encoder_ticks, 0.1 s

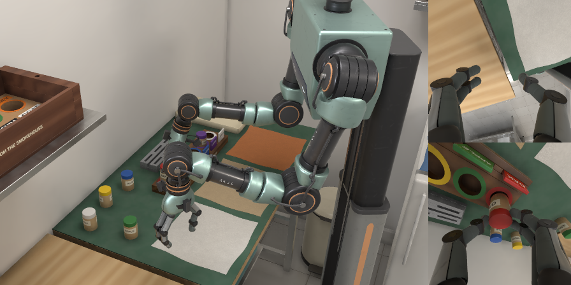R joints 1 -5 96 -3 -78 -97, 503 -200 98, 33 4 -94, -11 99 0, 32, tips 0 -25 146, 12 24 146, -12 24 147. L joints 8 -3 105 -3 -113 37, 449 225 178, 0 0 -100, -80 -61 0, 66, tips 0 42 146, 12 -41 146, -12 -41 146. Torso joints 901. Base. Camera 410 1232 1106, -4 -84 -54, -100 4 2
2064,1990,3136,2018,1161,945,32,0,-25,146,12,24,146,-12,24,147,2139,2017,3245,2016,763,2464,66,0,42,146,12,-41,146,-12,-41,146,901,0,0,2048

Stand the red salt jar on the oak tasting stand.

2061,1989,3135,2017,1165,945,17,0,-8,140,12,12,142,-12,9,142,2139,2017,3246,2016,764,2464,66,0,43,146,12,-41,146,-12,-41,146,901,0,0,2048
